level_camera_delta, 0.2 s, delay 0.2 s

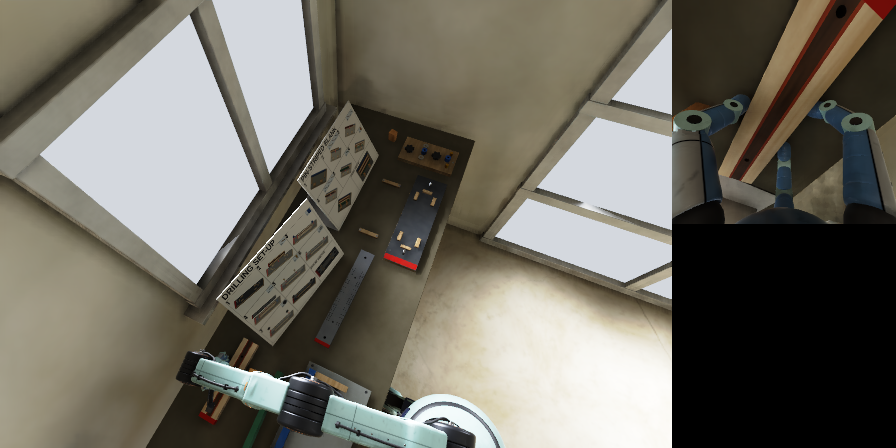R -396 1221 95, 1 100 0, -90 1 44, 70, tips 0 -50 147, 30 19 147, -36 21 147. Base. Camera 1238, -3 88 47, 100 3 0

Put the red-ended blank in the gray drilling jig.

R500500500500500500460t500517497i481487492m519488494 B500500500
